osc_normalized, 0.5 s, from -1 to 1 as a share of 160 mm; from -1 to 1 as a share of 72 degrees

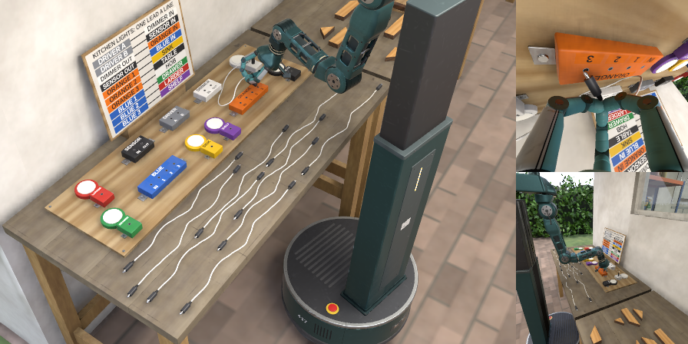R 518 87 73, 39 62 -69, -13 77 62, 0, tips 0 -4 138, 8 5 138, -7 4 137. Base. Camera -770 1224 1346, 51 -48 -71, -68 -74 1

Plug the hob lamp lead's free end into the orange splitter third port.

[-0.037, -0.032, -0.013, -0.137, 0.091, 0.007, 0.70, 0.000, 0.013, -0.013, -0.019, -0.006, -0.032, 0.013, -0.007, -0.025, 0.000, 0.000, 0.000]
